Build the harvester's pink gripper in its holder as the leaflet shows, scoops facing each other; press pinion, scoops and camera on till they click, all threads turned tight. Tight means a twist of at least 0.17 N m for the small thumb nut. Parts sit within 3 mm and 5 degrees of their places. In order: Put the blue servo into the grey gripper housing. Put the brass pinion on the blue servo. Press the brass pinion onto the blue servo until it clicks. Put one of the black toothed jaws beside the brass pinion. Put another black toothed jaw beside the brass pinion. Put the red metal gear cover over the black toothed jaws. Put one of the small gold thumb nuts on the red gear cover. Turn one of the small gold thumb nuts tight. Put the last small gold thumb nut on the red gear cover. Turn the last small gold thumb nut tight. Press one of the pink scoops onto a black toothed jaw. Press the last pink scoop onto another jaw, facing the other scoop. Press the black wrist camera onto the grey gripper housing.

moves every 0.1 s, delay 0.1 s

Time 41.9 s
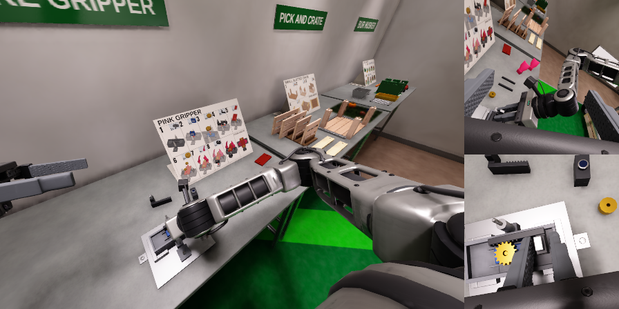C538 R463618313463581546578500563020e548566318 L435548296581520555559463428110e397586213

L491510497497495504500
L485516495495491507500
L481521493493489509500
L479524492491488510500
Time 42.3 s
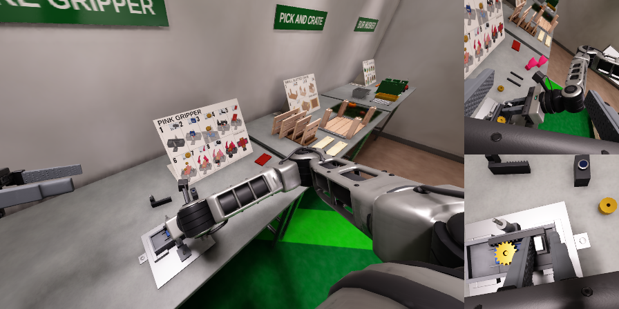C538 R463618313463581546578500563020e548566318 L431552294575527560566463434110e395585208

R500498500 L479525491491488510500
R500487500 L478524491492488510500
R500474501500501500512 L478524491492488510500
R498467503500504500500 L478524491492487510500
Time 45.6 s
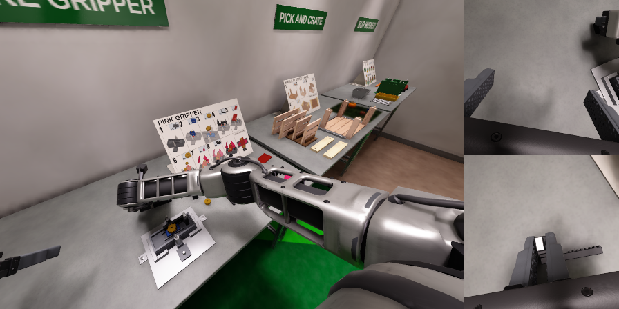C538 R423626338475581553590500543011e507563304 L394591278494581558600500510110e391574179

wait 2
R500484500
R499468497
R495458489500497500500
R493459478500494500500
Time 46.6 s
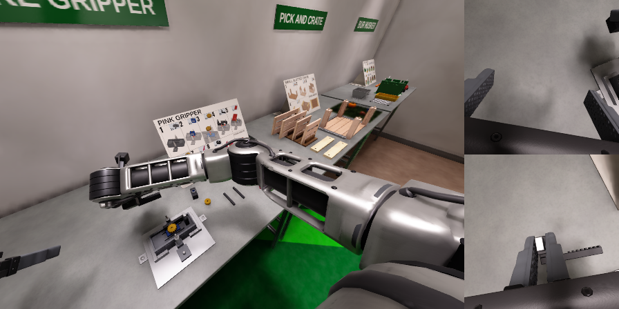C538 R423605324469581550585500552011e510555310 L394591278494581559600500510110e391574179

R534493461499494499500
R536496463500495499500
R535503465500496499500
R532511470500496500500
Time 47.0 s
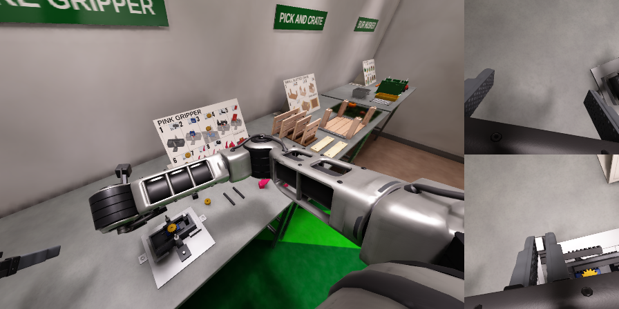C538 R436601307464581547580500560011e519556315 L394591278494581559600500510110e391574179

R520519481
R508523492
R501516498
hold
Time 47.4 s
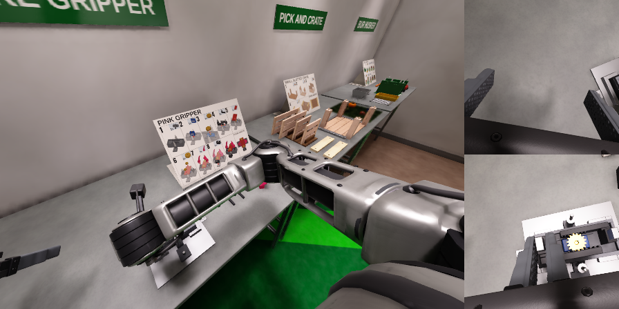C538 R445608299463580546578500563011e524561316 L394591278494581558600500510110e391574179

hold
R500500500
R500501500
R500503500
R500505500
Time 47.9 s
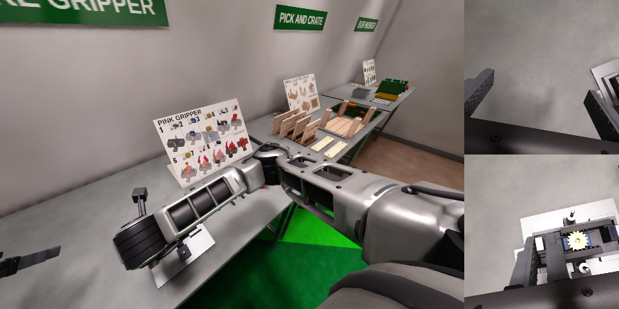C538 R445609299463581546578500563011e524561315 L394591278494581558600500510110e391574179

R500506499
R500507499
hold
hold
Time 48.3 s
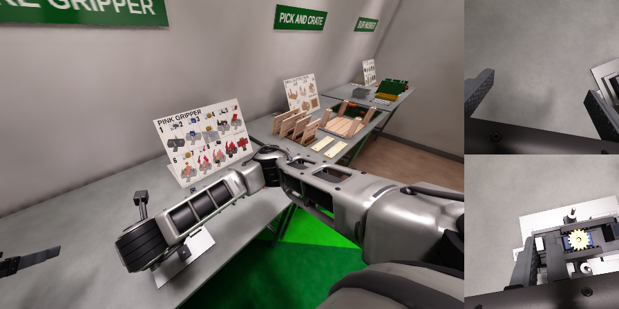C538 R445612299463581546578500563011e524563315 L394591278494581558600500510110e391574179

hold
R500505500
R500511501
R500512500
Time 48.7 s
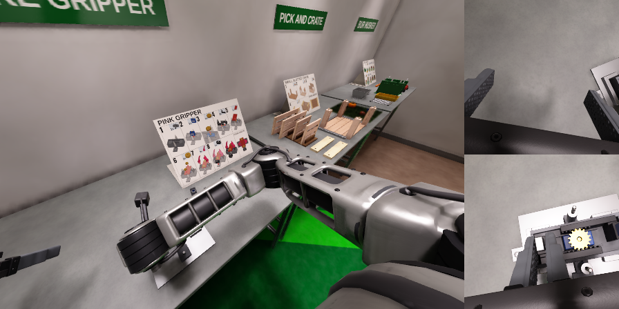C538 R445614299463581546578500563011e524563315 L394591278494581558600500510110e391574179

R500510500
hold
R500502500
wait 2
R500502500499500500510
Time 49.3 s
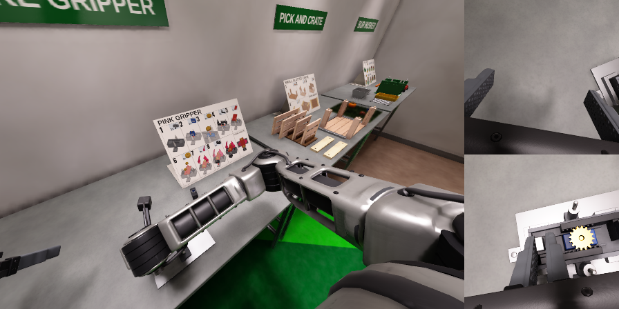C538 R445617299463581546578500563011e525565314 L394591278494581559600500510110e391574179

R500502500499500500509
hold
hold
R500499500
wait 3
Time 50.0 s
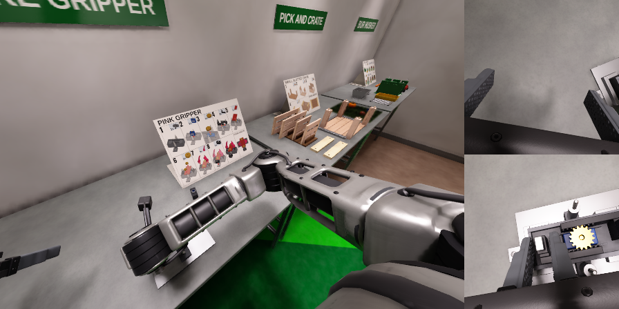C538 R445617299463581545578501563020e525565314 L394591278494581558600500510110e391574179

R500486500e497490503
R502471502500501500500
R509463510500504500500 L500500500
R517464520500507499500
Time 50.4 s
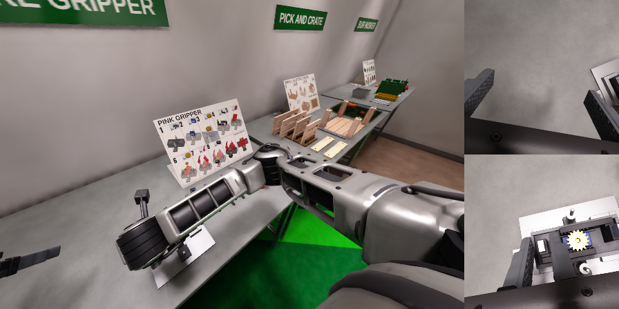C538 R446609299463581546578501562020e525562315 L394591278494581559600500510110e391574179

R526473531500511499500
R533484537500514500540
R536493540500515500540
R536496541500516500540
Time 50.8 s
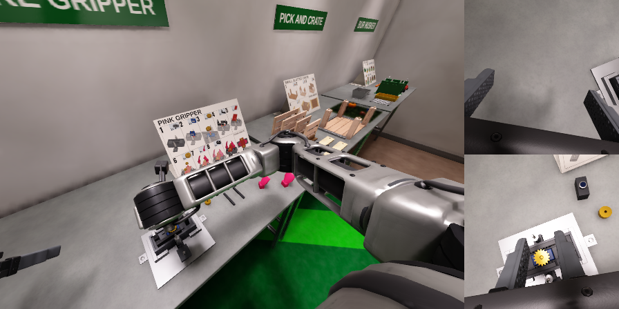C538 R457599313471581551588501548047e534556320 L394591278494581559600500510110e391574179

R537499541500516499514
R537500540500515499500e533494504
R537501540500515500500e533492503
R537500541501516500500
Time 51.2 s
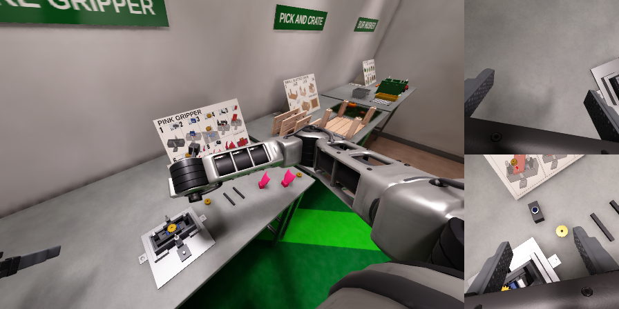C538 R473599330484581556596500527074e548554323 L394591278494581559600500510110e391574179

R537500541501516500500
R537500540500515500500
R537500539500515500500
R537500539500515499500
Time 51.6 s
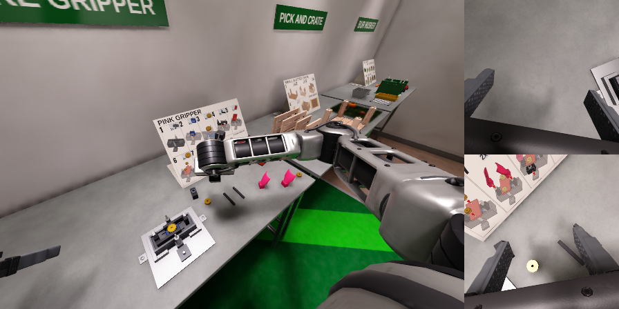C538 R489599348497581558600501504074e561552322 L394591278494581559600500510110e391574179

R536500539500515499500
R537500540500515500500
R537500539500516500500
R537500539500516500500e511494498
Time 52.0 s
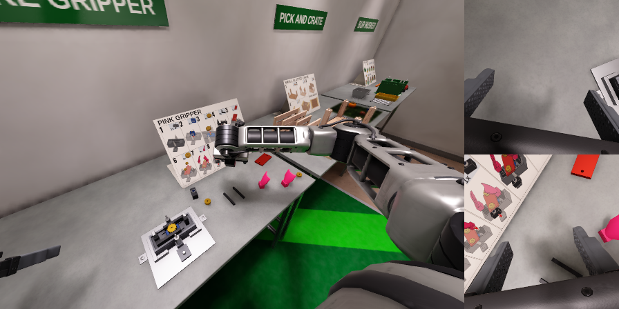C538 R505599365511581557598500482074e569551321 L394591278494581559600500510110e391574179

R536500539501515500500e508493499
R536500539501515500500
R537501538500515500500
R536502538500515500500
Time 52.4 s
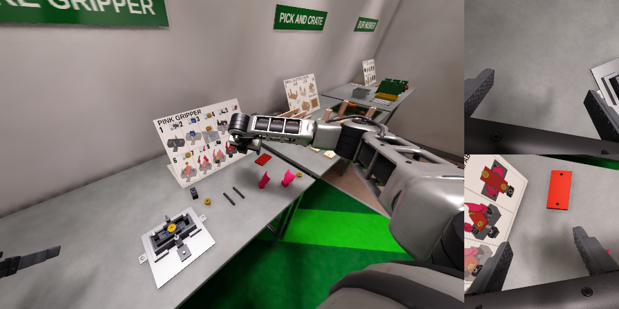C538 R520599381523581553591500460074e572549321 L394591278494581558600500510110e391574179

R535508537500515499500
R532515535501514499500
R528524530501511500500
R523531524501509500500
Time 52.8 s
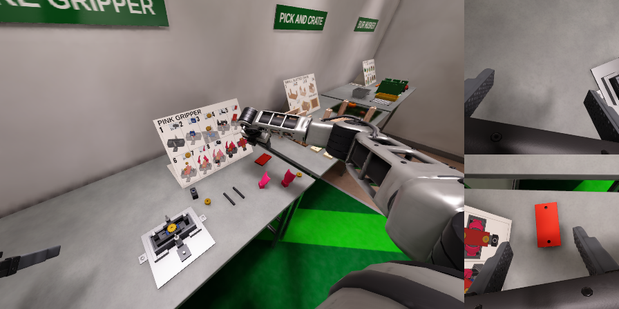C538 R535604397535581547581500441074e569549321 L394591278494581558600500510110e391574179

R516537517500507500500
R509539511500504500500
R504537505
R501531501
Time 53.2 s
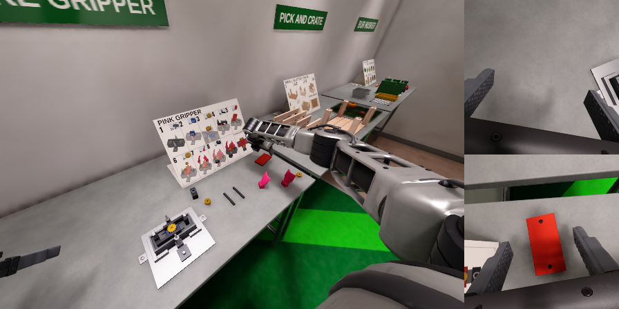C538 R542619403539581543575500434074e560555322 L394591278494581558600500510110e391574179

R499518500501500500500
R499507500
hold
hold
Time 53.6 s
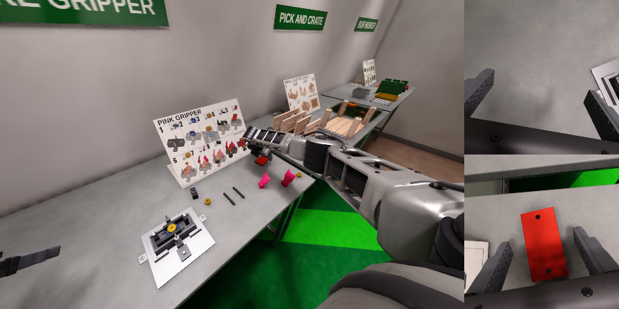C538 R542625404539581544575500434074e557559321 L394591278494581558600500510110e391574179

R502506502
R504512504500499500500
R503514503
R501511502
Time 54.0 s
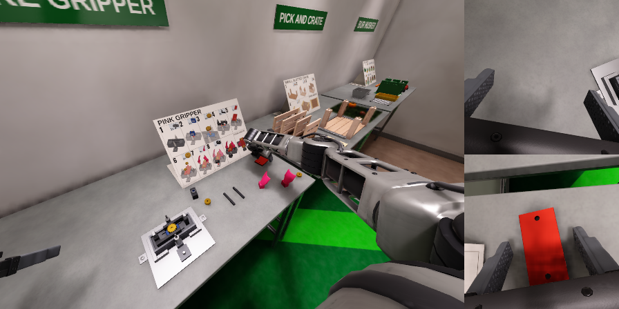C538 R543629405538581544575500434074e555560321 L394591278494581558600500510110e391574179

R500506501
hold
R500500500
R500500500500500500460
R500500500500500500460
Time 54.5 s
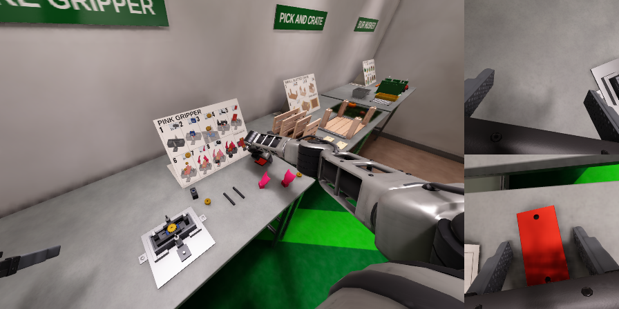C538 R543631405538581544576500434074e553561320 L394591278494581558600500510110e391574179

R500500500500500500460
R500500500500500500490
R500500500500500500490
R500500500500500500490
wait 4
R495487495500498500500
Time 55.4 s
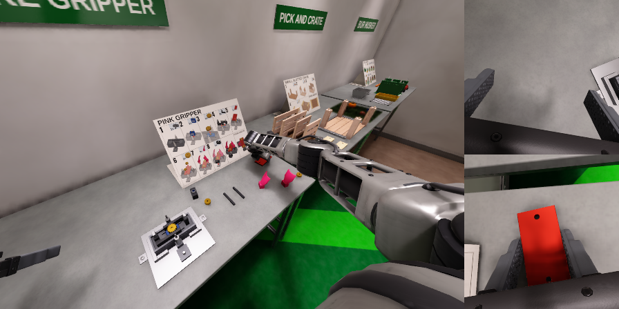C538 R543631405538581544576500435047e553561320 L394591278494581558600500510110e391574179

R489474489500495500500
R480470478500491500500
R470476468499487500500
R464482462500484500500
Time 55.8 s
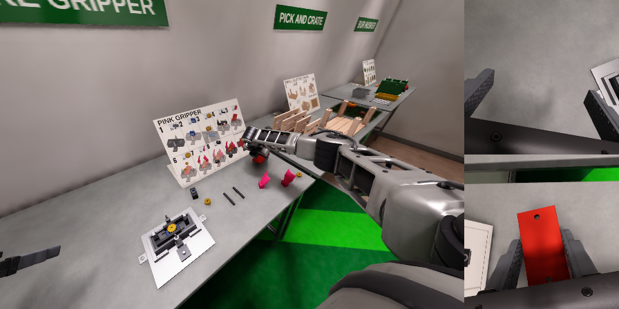C538 R536621398534581548582500442047e563558320 L394591278494581559600500510110e391574179

R463486460500483500500
R463489459499483500500
R462490459499483500500e507495499
R462490459500483500500e502495501
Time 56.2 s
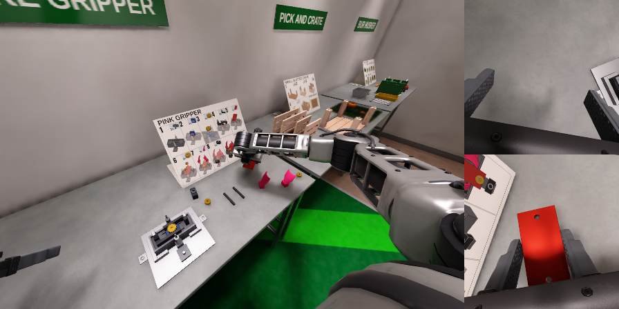C538 R521616381521581555593500464047e571556319 L394591278494581558600500510110e391574179

R462490459500483500500
R462491459499483500500
R461491458499483500500
R461490458500483500500
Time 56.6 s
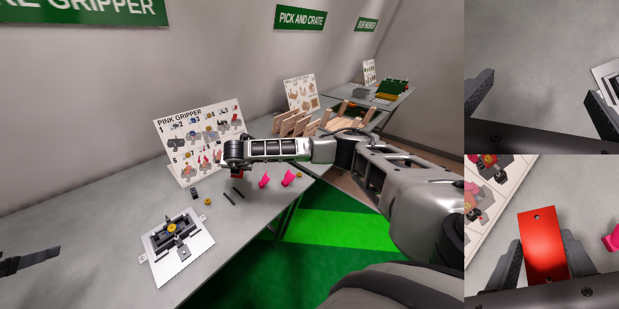C538 R505611364507581558599500488047e572555319 L394591278494581558600500510110e391574179

R462490459500483500500
R462490459500483500500e483498505
R462490458500483500500
R462490458500483500500
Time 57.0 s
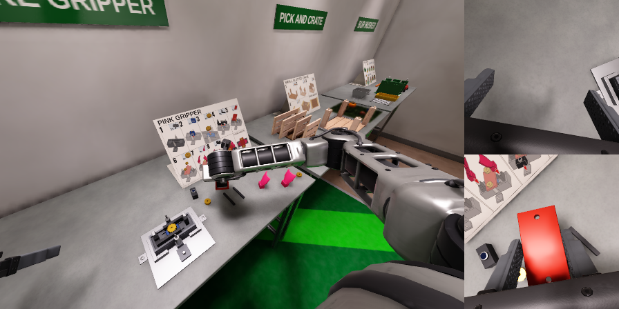C538 R489607346492581558599500513047e565555321 L394591278494581558600500510110e391574179

R463491458500483500500
R463491459500483500500
R462491458500483500500
R462492458499483500500e466499500
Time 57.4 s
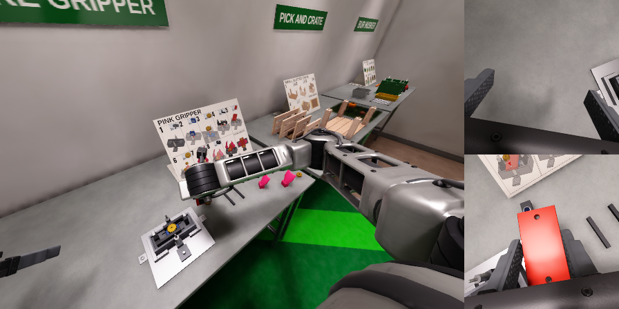C538 R473603328478581555593500538047e554556322 L394591278494581558600500510110e391574179

R463494458499483500500e467499499
R465501460500484501500e468503496
R469509464500486501500
R480517477500491500500
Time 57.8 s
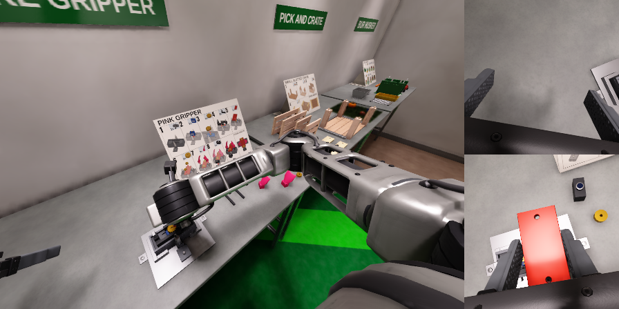C538 R456603309465581547580500560047e537558321 L394591278494581558600500510110e391574179

R492521490500496500500
R499516498
R500506499
hold
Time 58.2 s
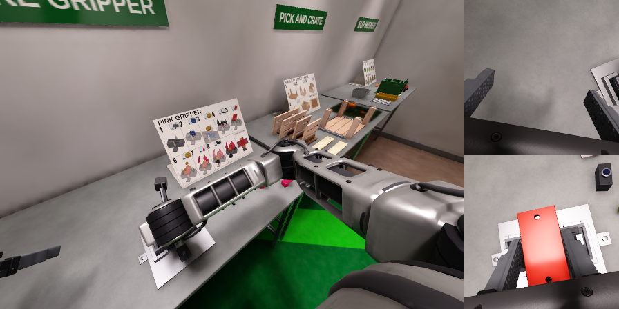C538 R454609306463581546577500563047e535561319 L394591278494581558600500510110e391574179

hold
R500502500
R500505501
R501507500
R501506500
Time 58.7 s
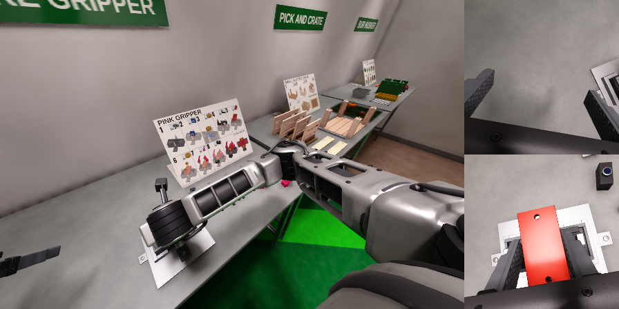C538 R454610306463581546578500563047e535561319 L394591278494581558600500510110e391574179

R500504500
hold
hold
R500499500
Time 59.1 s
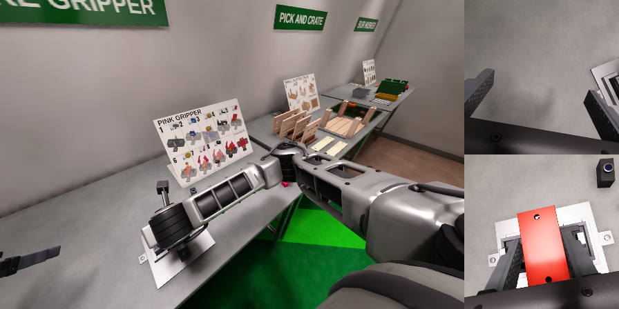C538 R454612306463581546578500563047e536562318 L394591278494581558600500510110e391574179

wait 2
R500504500
R500509500
R500510500
R500508500
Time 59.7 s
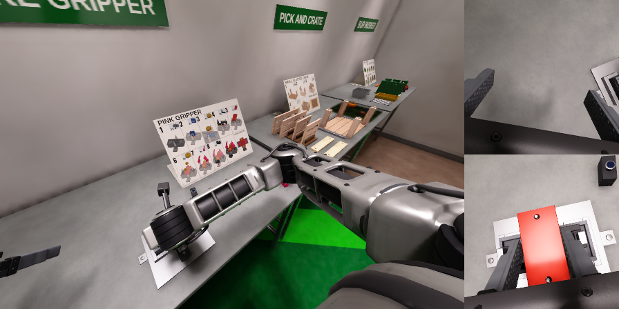C538 R454615306463581546578500563047e536563318 L394591278494581558600500510110e391574179

R500505500
hold
hold
R500501499500501500510
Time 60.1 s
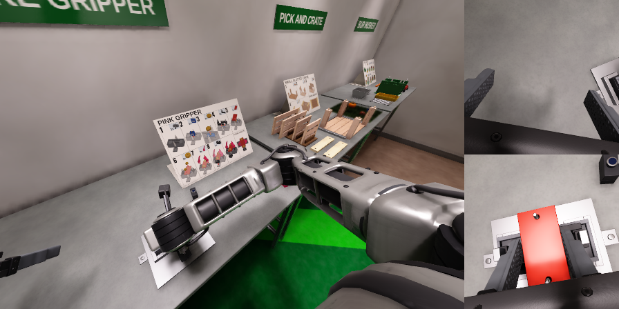C538 R454616307463581546578500563047e536564318 L394591278494581559600500510110e391574179

R500501499500501500509
R500500500500500500500
hold
hold
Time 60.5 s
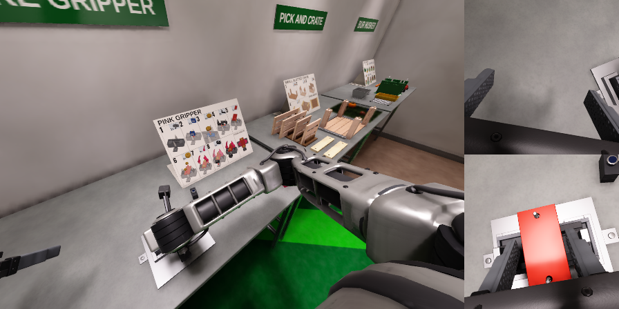C538 R454616306463581546578500563056e536565318 L394591278494581558600500510110e391574179

hold
R500486500
R501472502499500500500
R506465509496500497500e506477510
R512466517493500493500
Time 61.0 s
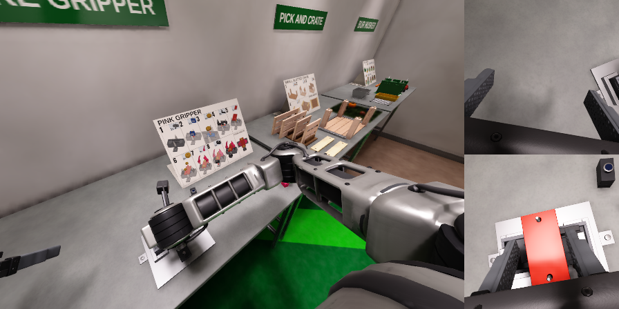C538 R454611307463581545578500563056e536562319 L394591278494581559600500510110e391574179

R518475525489499491500
R521487529487499489495
R522495531486499489500
R522499531486499489500
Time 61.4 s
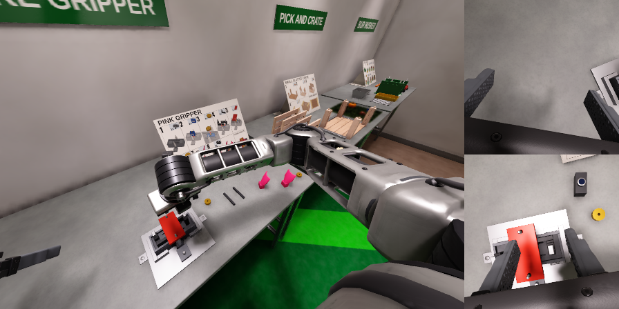C538 R461600316474591533577500563051e543552323 L394591278494581559600500510110e391574179

R523505531486500489500
R523512530486500488500
R520522527488499489500
R517531523490499491500
